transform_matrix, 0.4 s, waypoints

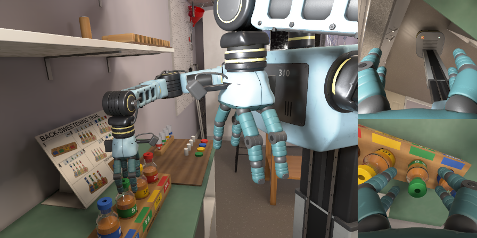R 516 -97 165, 0 0 -100, 20 98 0, 65, tips 19 -41 131, 19 41 131, -19 41 131, -19 -41 131. L 331 202 330, 0 0 -100, 0 -100 0, 112, tips 19 66 131, 19 -66 131, -19 -66 131, -19 66 131. Base. Camera 517 514 485, -24 -94 -25, -96 26 -6
right matrix: -0.981 0.196 0.003 0.516 0.196 0.981 -0.001 -0.097 -0.003 0.000 -1.000 0.165; gripper: 0.065; thumb: 0.019 -0.041 0.131; index: 0.019 0.041 0.131; middle: -0.019 0.041 0.131; ring: -0.019 -0.041 0.131
left matrix: 1.000 0.000 -0.002 0.331 0.000 -1.000 0.000 0.202 -0.002 0.000 -1.000 0.330; gripper: 0.112; thumb: 0.019 0.066 0.131; index: 0.019 -0.066 0.131; middle: -0.019 -0.066 0.131; ring: -0.019 0.066 0.131
base: 0.000 0.000 0.000

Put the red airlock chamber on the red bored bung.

right matrix: -0.979 0.204 0.003 0.499 0.204 0.979 -0.001 -0.143 -0.003 0.000 -1.000 0.194; gripper: 0.056; thumb: 0.019 -0.036 0.131; index: 0.019 0.036 0.131; middle: -0.019 0.036 0.131; ring: -0.019 -0.036 0.131
left matrix: 1.000 0.000 -0.001 0.331 0.000 -1.000 0.000 0.202 -0.001 0.000 -1.000 0.330
